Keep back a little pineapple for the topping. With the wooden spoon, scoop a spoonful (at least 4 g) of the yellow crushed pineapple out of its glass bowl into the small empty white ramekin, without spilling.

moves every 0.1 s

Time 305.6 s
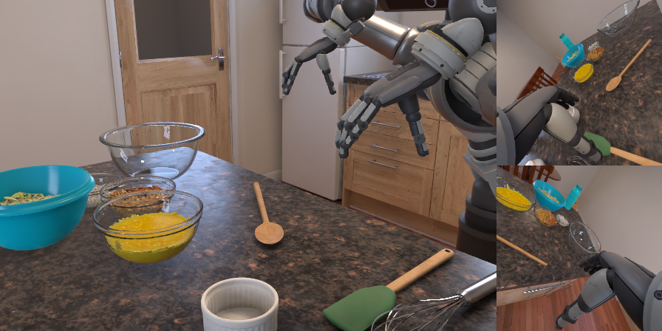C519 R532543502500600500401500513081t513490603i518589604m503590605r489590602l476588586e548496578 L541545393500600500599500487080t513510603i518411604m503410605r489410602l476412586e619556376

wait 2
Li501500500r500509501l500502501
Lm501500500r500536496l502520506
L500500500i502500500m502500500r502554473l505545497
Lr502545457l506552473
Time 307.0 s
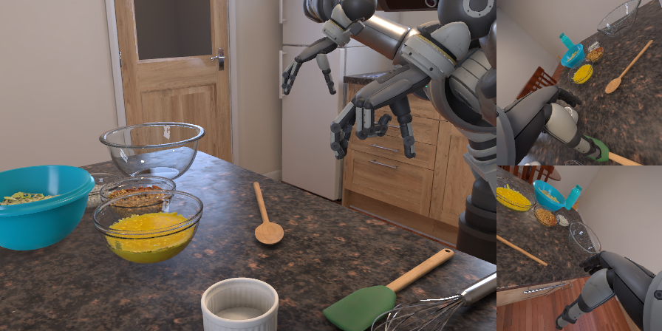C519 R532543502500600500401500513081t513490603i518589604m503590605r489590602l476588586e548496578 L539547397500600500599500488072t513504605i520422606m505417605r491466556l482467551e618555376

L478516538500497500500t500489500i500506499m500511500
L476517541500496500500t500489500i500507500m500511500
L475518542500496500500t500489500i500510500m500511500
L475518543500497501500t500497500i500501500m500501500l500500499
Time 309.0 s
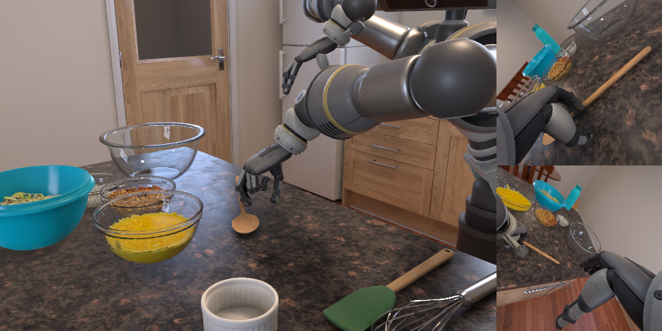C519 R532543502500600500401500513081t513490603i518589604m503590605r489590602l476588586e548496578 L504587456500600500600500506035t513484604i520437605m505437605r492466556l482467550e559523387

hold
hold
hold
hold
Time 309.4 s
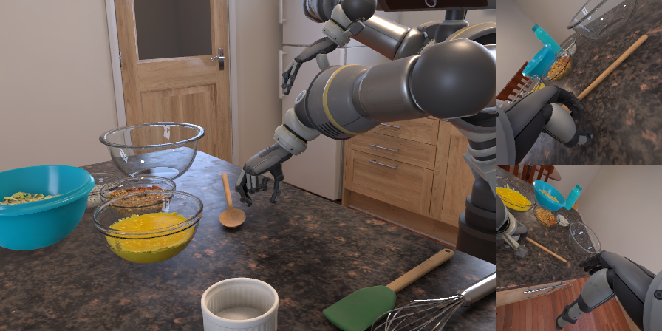C519 R532543502500600500401500513081t513490603i518589604m503590605r489590602l476588586e548496578 L504588456500600500600500506035t513484604i520437605m505437605r492466556l482467550e559523387

L500499501
L498496502
L495492505
L489491511
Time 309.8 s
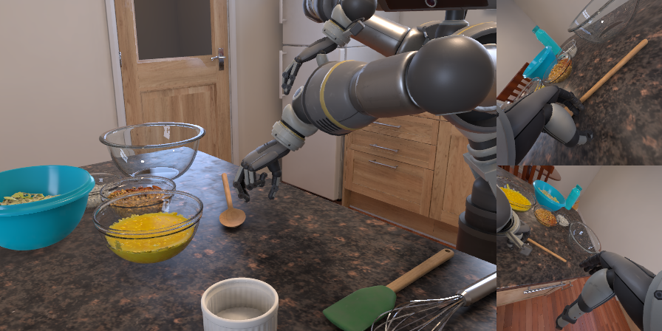C519 R532543502500600500401500513081t513490603i518589604m503590605r489590602l476588586e548496578 L502585458500600500600500506035t513484604i520437605m505437605r492466556l482467550e558522388

L483493516
L482500517
L484506515
L489508510
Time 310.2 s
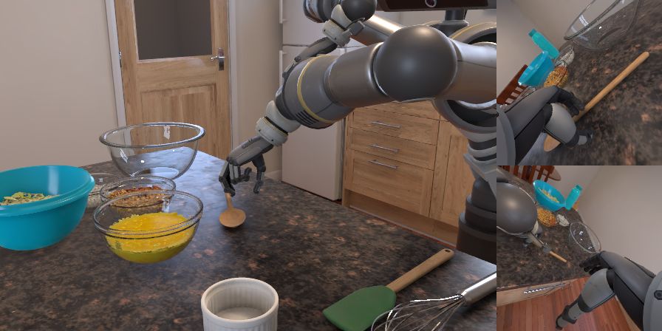C519 R532543502500600500401500513081t513490603i518589604m503590605r489590602l476588586e548496578 L495586465500600500600500506035t513484604i520437605m505436605r492466556l482467550e550519395

L495507505
L498504502
hold
L500501500
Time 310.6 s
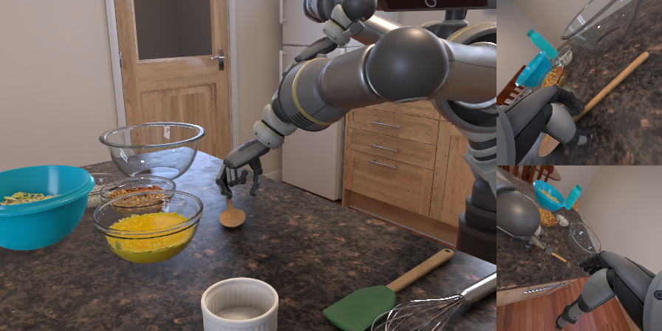C519 R532543502500600500401500513081t513490603i518589604m503590605r489590602l476588586e548496578 L494587466500600500600500506035t513484604i520437605m505436605r492466556l482467550e548520397

hold
hold
hold
L497495503
L493490507500499500500
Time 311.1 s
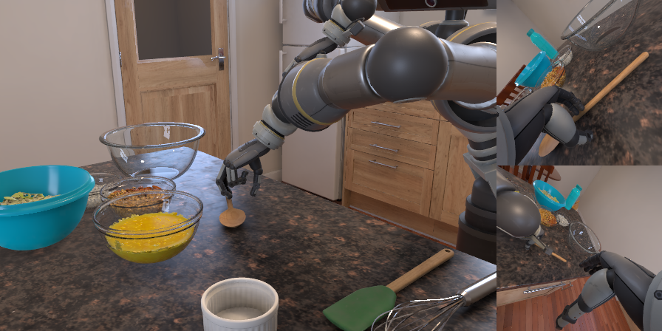C519 R532543502500600500401500513081t513490603i518589604m503590605r489590602l476588586e548496578 L494587466500600500600500506035t513484604i520437605m505437605r492466556l482467550e548520397

L487493513500498500500
L483499518500497500500
L485505515
L492508508500499500500
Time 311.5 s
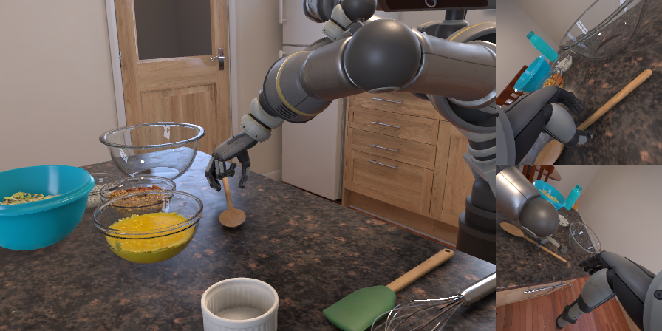C519 R532543502500600500401500513081t513490603i518589604m503590605r489590602l476588586e548496578 L488586472500600500600500510035t513484604i520437605m505436605r492466556l482467550e542518404

L498506502
L500502500
hold
hold
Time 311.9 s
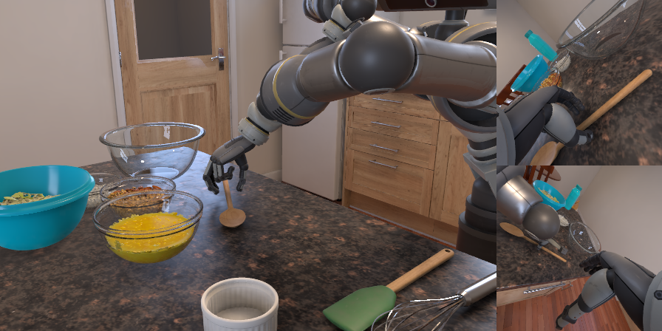C519 R532543502500600500401500513081t513490603i518589604m503590605r489590602l476588586e548496578 L487587473500600500599500510035t513484604i520437605m505436605r492466556l482467550e541518405

L499505500t500499500i500502500m500502500
L499509500500499500500t500495500i500505500m500505500
L500510500i500505500m500505500
L500507500i500505500m500505500
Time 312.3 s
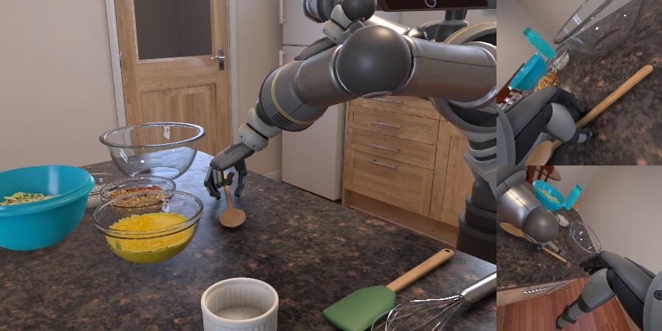C519 R532543502500600500401500513081t513490603i518589604m503590605r489590602l476588586e548496578 L487591473500600500599500511026t513480604i520441605m505441605r492466556l482467550e540520406

Lt500497500i500505500m500505500
Lt500497500i500505500m500505500
Lt500496500i500505500m500505500
Lt500496500i500506500m500505500
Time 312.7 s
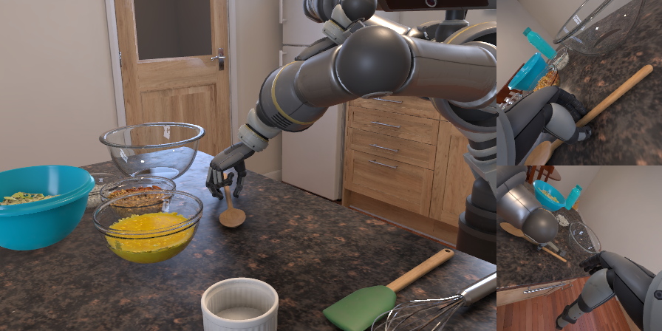C519 R532543502500600500401500513081t513490603i518589604m503590605r489590602l476588586e548496578 L487591473500600500599500511018t513478604i520446606m505447605r492466556l482467550e540520406

Lt500496500i500506500m500505500
Lt500496500i500506500m500505500
Lt500496500i500506500m500505500
L501503499t500496500i500507500m500505500
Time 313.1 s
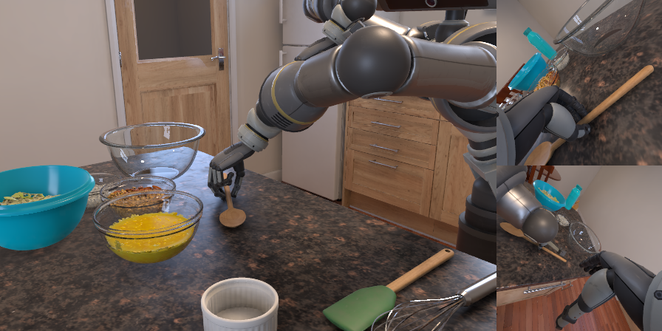C519 R532543502500600500401500513081t513490603i518589604m503590605r489590602l476588586e548496578 L487590473500600500599500511009t513474605i521452606m505452606r492466556l482467550e540520406

Lt500499500m500501500
Lt502483494i498509496m499508496r500500499l500500499
Lt504467483i495516491m499515490r500500497l500500498
L501503500t507458472i494521486m499520486
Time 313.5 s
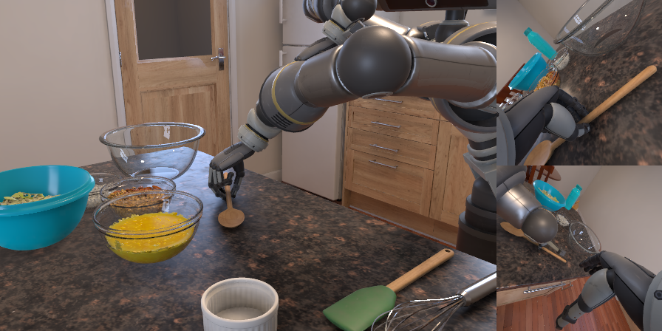C519 R532543502500600500401500513081t513490603i518589604m503590605r489590602l476588586e548496578 L487591473500600500599500511005t512473604i523456605m504454605r492466554l482467549e540520406

Lt506459474i493520488l501500498
Lt507458473i492520489m499521487r500500498l501500498
Lt508459474r500500498
Lr500500498l500500498
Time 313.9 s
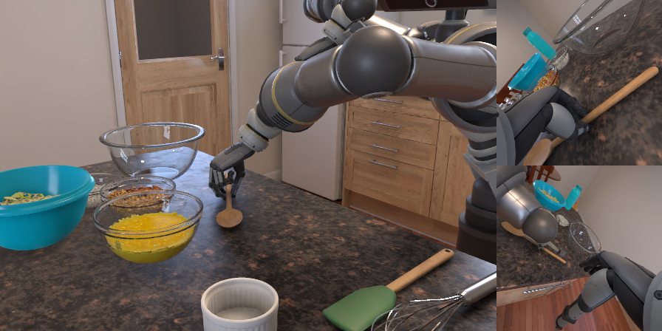C519 R532543502500600500401500513081t513490603i518589604m503590605r489590602l476588586e548496578 L487591473500600500599500511005t512471604i520454605m505454605r492466551l483467547e540520406

Li495522488r500500498l501501499
hold
hold
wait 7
L500499499501500499500
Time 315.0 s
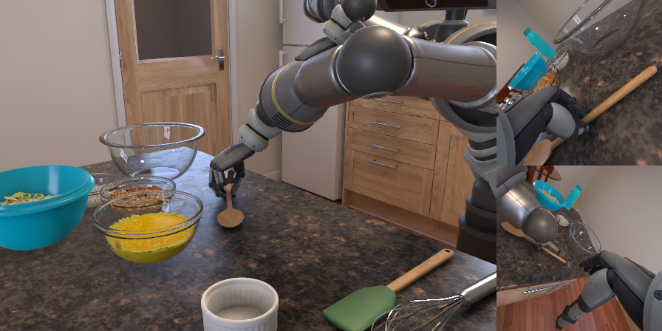C519 R532543502500600500401500513081t513490603i518589604m503590605r489590602l476588586e548496578 L487591473500600500599500511005t512471604i520454605m505454605r492467550l483468546e540520406

L500493499502500498500
L498484499503500497500
L498475498505501496500
L497466496508502497500
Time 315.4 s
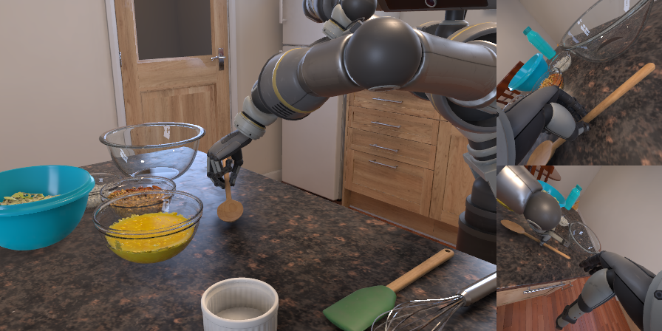C519 R532542502500600500401500513081t513490603i518589604m503590605r489590602l476588586e548496578 L486583472505600507599495510005t512471604i520454605m505454605r492467550l483468546e542517404

L496460493510502498500
L494455490512503499500e520494481
L492454488513504500500e521499480
L490457484514505500500e521503480
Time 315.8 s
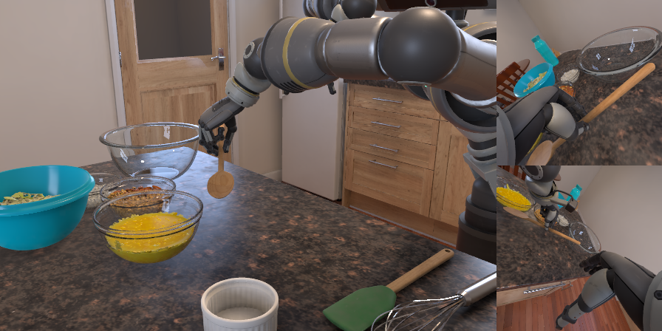C519 R532542502500600500401500513081t513490603i518589604m503590605r489590602l476588586e548496578 L483563468506597524600493503005t512471604i520454605m505454605r492467550l483468546e551514396

L488461481515506500500
L485468477516508499500
L482473474516509498500
L480480471516509498500
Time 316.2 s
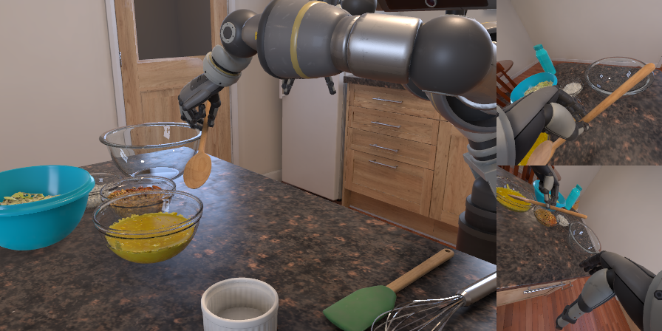C519 R532543502500600500401500513081t513490603i518589604m503590605r489590602l476588586e548496578 L477549459512588546599491490005t512471604i520454605m505454605r492467550l483468546e558517389

L479485470515509498500
L478489470514510498500
L479492472513510498500
L484495479510507498500
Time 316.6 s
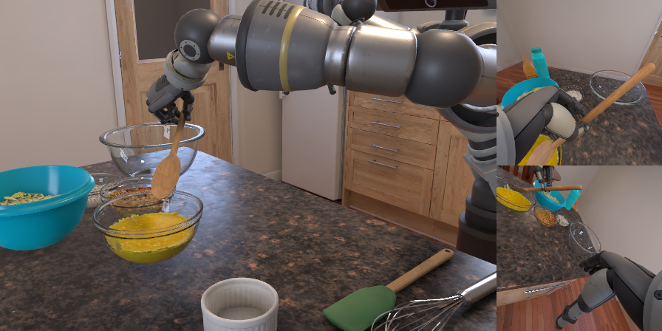C519 R532543502500600500401500513081t513490603i518589604m503590605r489590602l476588586e548496578 L468544446522576561596492475005t512471604i520454605m505454605r492467550l483468546e555520390

L490496486507504499500
L495497494
hold
hold
L500501500
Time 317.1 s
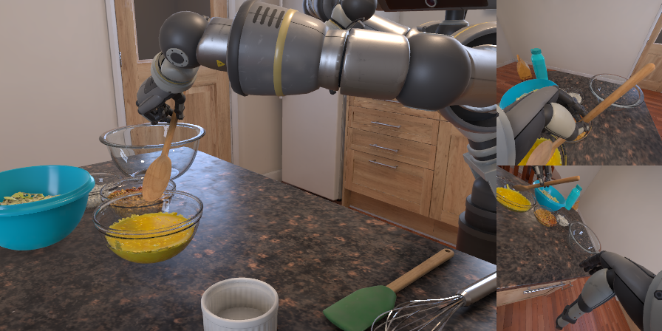C519 R532543502500600500401500513081t513490603i518589604m503590605r489590602l476588586e548496578 L466543444524574563596493472005t512471604i520454605m505454605r492467550l483468546e553521392

hold
hold
L500506499500501500500
L499514499
L499523498
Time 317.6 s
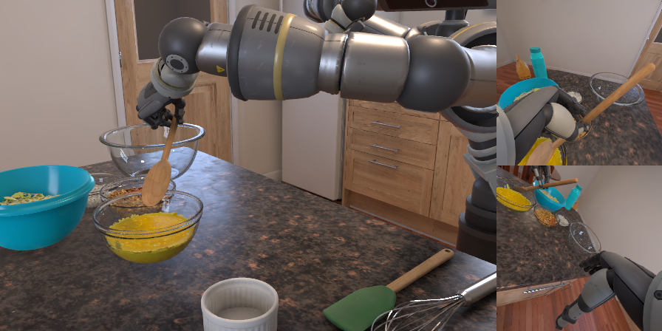C519 R532543502500600500401500513081t513490603i518589604m503590605r489590602l476588586e548496578 L466546444525574563596493471005t512471604i520454605m505454605r492467550l483468546e553522392

L499528497501501500500e500505499
L499529496e501503499
L499527496499500501500
L499523495495500502500
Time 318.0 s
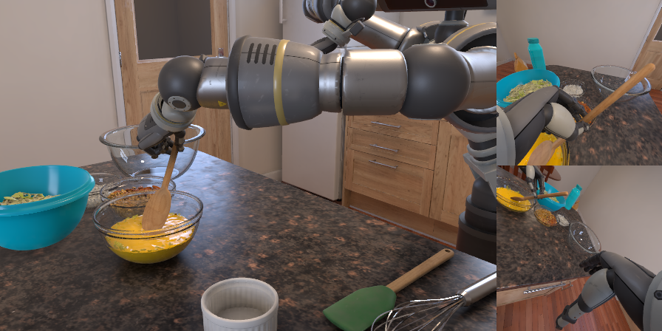C519 R532543502500600500401500513081t513490603i518589604m503590605r489590602l476588586e548497578 L466559442525574563595493471005t512471604i520454605m505454605r492467550l483468546e553525391

L499519494492500502500
L498516494490499502500
L498513495489500503500e500491502
L499511496487500504500
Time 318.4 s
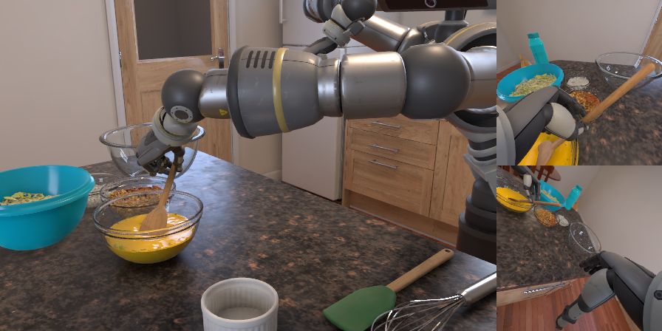C519 R532543502500600500401500513081t513490603i518589604m503590605r489590602l476588586e548496578 L465566440522583552596493472005t512471604i520454605m505454605r492467550l483468546e553524392

L499508497485500505500
L500506499483500504500
L500502501482500504500
L500500503482500505500
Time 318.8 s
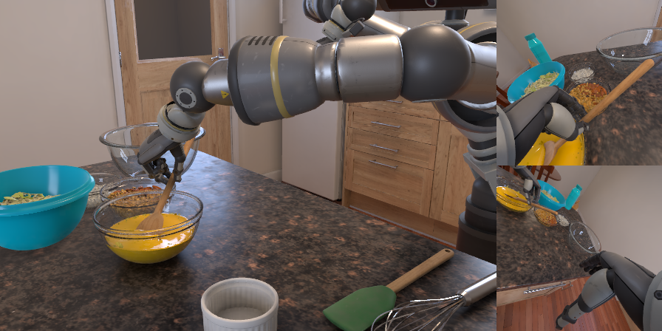C519 R532543502500600500401500513081t513490603i518589604m503590605r489590602l476588586e548496578 L464569438516594530596492474005t512471604i520454605m505454605r492467550l483468546e553518393

L501499503483500505500
L501499504483500505500
L502499506483500505500
L502498508482500505500
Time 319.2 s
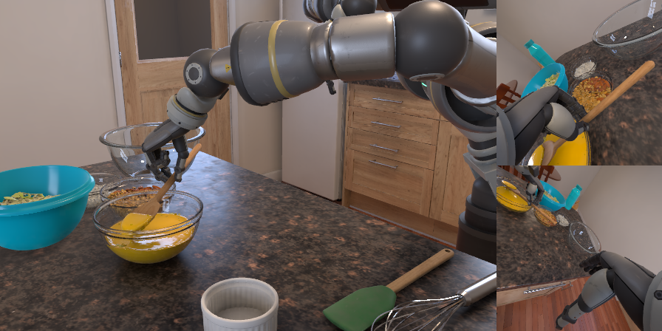C519 R532543502500600500401500513081t513490603i518589604m503590605r489590602l476588586e548496578 L465569439508600505597493476005t512471604i520454605m505454605r492467550l483468546e552512395

L503497510483500504500
L503497510487500503500
L502498508491500503500
L501499505495500502500
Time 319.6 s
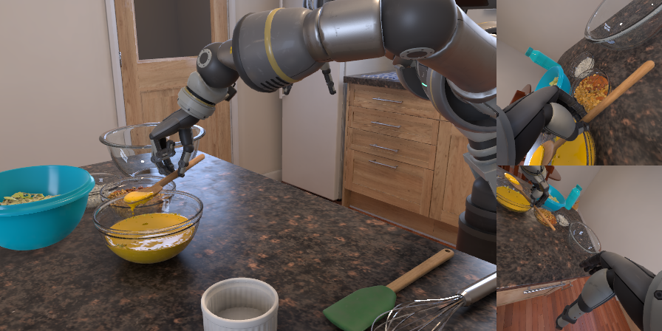C519 R532543502500600500401500513081t513490603i518589604m503590605r489590602l476588586e548496578 L466568442503599485597494477005t512471604i520454605m505454605r492467550l483468546e550506399

hold
hold
hold
hold
